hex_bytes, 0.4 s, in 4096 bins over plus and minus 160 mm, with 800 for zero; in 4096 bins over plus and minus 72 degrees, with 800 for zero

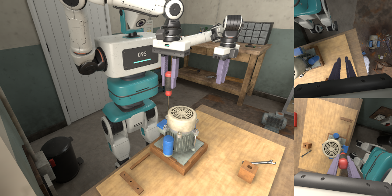R 81 269 592, 0 100 0, -78 0 62, 28. L 354 328 746, 0 100 0, 81 0 58, 18. Base. Camera 597, -1 49 87, 100 2 0

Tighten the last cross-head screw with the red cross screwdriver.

7FB8067C78018047F6FF4800800800800800800DCB800800800
